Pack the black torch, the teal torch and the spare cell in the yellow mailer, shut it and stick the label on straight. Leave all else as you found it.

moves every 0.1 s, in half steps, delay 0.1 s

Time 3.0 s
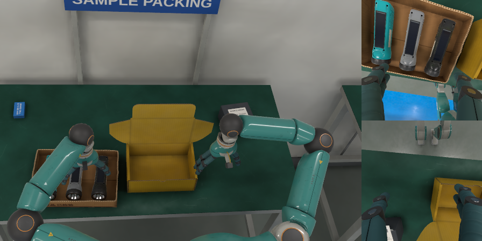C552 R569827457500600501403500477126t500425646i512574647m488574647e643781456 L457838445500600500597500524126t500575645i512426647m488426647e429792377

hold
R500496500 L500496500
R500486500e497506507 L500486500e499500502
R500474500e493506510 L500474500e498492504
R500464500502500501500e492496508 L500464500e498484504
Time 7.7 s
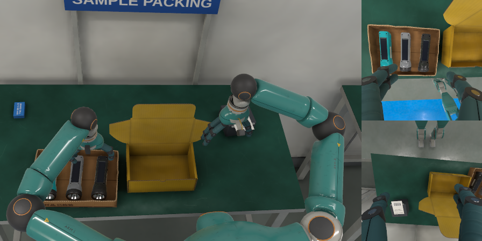C552 R569783457500600501403500477126t500425646i512574647m488574647e638752448 L463821451503599515600496503094t500558646i512447647m488447647e433771372

L514576502528500503500t500493500i500511500m500511500
L514572500528496505500t500492500i500504500m500504500
L513560498525494506500t500491500i500505500m500505500
L511548498521492506500t500491500i500504500m500504500
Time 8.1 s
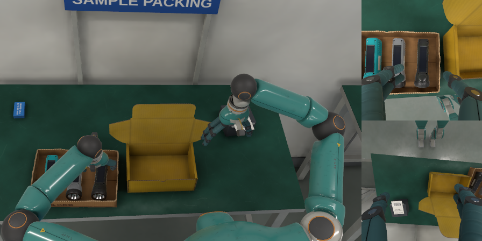C552 R569783457500600501403500477126t500425646i512574647m488574647e638752448 L466838452500594535600499503076t500550646i512457647m488457647e431778366

L506526499514494502500t500500499i500501500m500501500
Lt500491499i500510499m500510499
L498500500t500500499i500501500m500501500
Lt500498500i500501500m500501500
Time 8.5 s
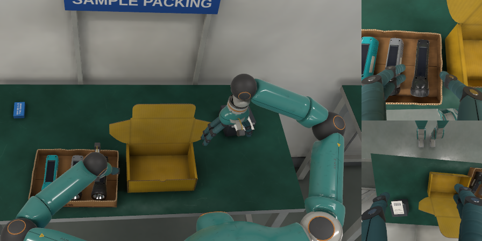C552 R569783457500600501403500477126t500425646i512574647m488574647e638752448 L467842452497591542600500506063t500543645i512462647m488462647e430780364

Lt500499500i500497500m500497500
hold
L500514500500502500500t500495500i500504500m500504500
L500542500500504500500t500495500
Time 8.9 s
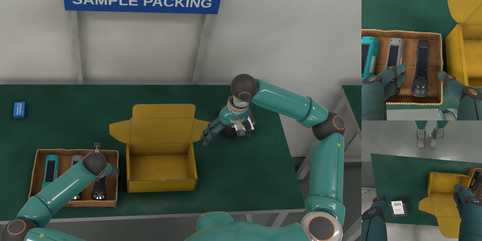C552 R569783457500600501403500477126t500425646i512574647m488574647e638752448 L467843452497591542600500505063t500541645i512461647m488461647e430780364

L500556500500504500500t500495500
L498552500500504500500t500492499i500506499m500506499
L500542502t500498500i500501500m500501500
L500540500e503514505
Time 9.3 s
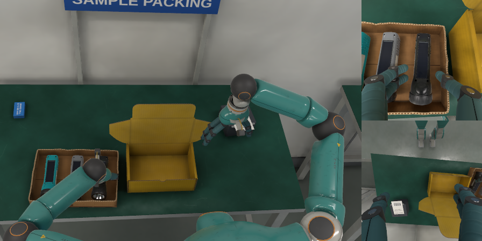C552 R569783457500600501403500477126t500425646i512574647m488574647e638752448 L467854452499591542600500502050t500534645i512467646m488467646e431786364

L500530500t500494500i500507500m500507500
L500514500t500489500i500512500m500512500
Lt500488500i500512500m500512500
L500500500i500512500m500512500
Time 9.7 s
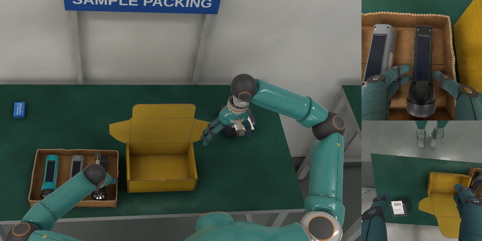C552 R569783457500600501403500477126t500425646i512574647m488574647e638752448 L467859452499591542600500502038t500528645i512473647m488473647e432787365

Lt500494499i500504499m500504499
Lt500482493i500513495m500512495
Lt500470487i500521492m500521492
Lt500468485i500524491m500524491
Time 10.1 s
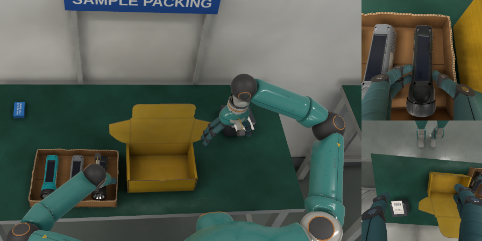C552 R569783457500600501403500477126t500425646i512574647m488574647e638752448 L467859452499591542600500502035t500527645i512474647m488475647e432787365

Lt500468486i500526491m500526491
Li500526490
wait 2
L500480500
L500456500
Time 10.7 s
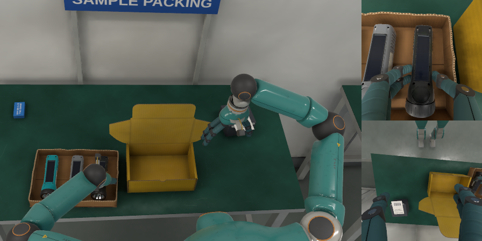C552 R569783457500600501403500477126t500425646i512574647m488574647e638752448 L467859451499591542600500502034t500526645i512474647m488475647e431787364

L502430500
L504416499500502500500
L520416501498510500500
L536428504494518499500
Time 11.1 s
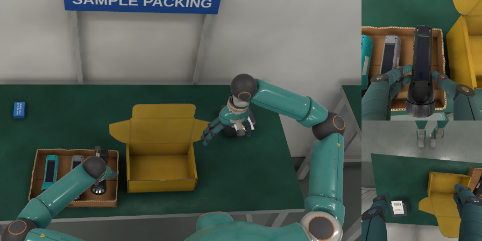C552 R569783457500600501403500477126t500425646i512574647m488574647e638752448 L467843452499591542600501501034t500526645i512474647m488475647e430778364

L552442507492526501500
L561454509492534501500
L559464510492536499500
L551474513494536499500
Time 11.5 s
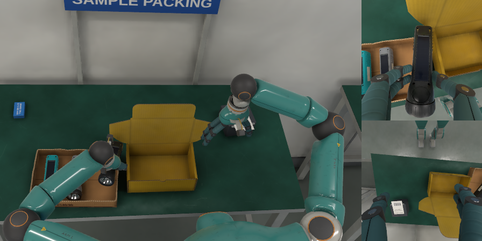C552 R569783457500600501403500477126t500425646i512574647m488574647e638752448 L479831453508593536598500479034t500526645i512474647m488475647e433776372

L544482514496536497500
L540488515498536498500
L535494518500538498500
L533498520500538498500
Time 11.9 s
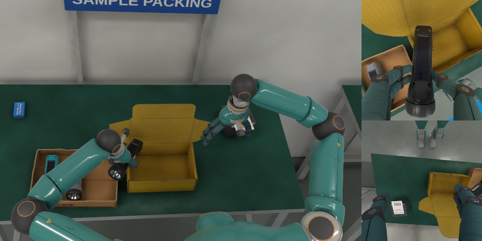C552 R569783457500600501403500477126t500425646i512574647m488574647e638752448 L489828456518594530588498453034t500526645i512474647m488475647e436777379

L533500522502536498500
L534502524506536499500
L536506527506536499500
L540510529508536499500
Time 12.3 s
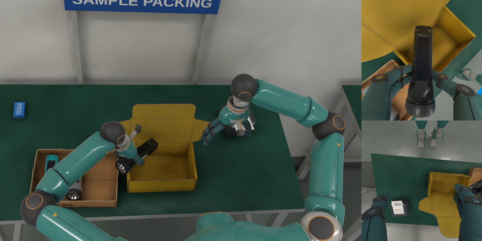C552 R569783457500600501403500477126t500425646i512574647m488574647e638752448 L497828461527593526571498430034t500526645i512474647m488475647e440779386

L541516531508534499500
L543518534510534500500
L541516533510530500500
L534512528508524501500
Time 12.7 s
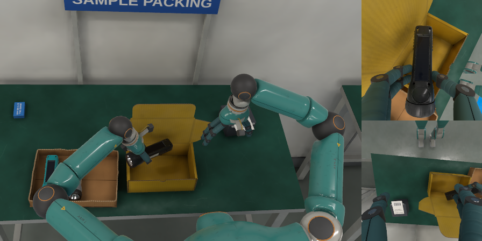C552 R569783457500600501403500477126t500425646i512574647m488574647e638752448 L506832468534591523551503414034t500526645i512474647m488475647e447784394

L518506515504514501500
hold
hold
hold
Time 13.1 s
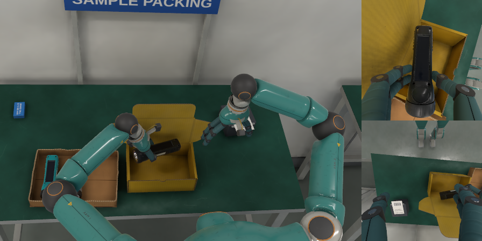C552 R569783457500600501403500477126t500425646i512574647m488574647e638752448 L510833471536591522543505410034t500526645i512474647m488475647e449784396

L500500500
L498512500
L494532499
L492552499
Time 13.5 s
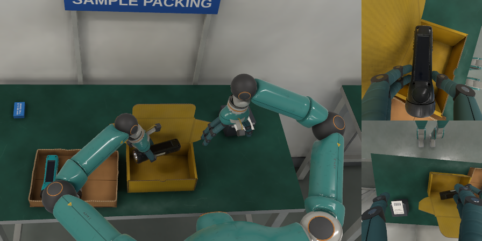C552 R569783457500600501403500477126t500425646i512574647m488574647e638752448 L509835471536591522543505410034t500526645i512474647m488475647e449786395

L491562503
L493562507
L496558511
L500552510
